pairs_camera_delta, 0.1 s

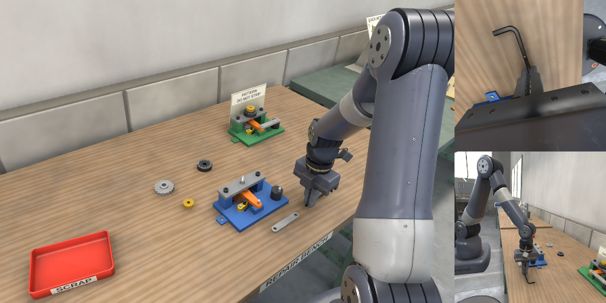R 228 137 894, -2 81 59, 63 47 -62, 5. Base. Camera 641, 5 -80 -59

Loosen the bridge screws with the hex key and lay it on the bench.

position x=+0 y=+1 z=+0 grip=+17 | base forward=+0 left=+0 turn_left=+0.0
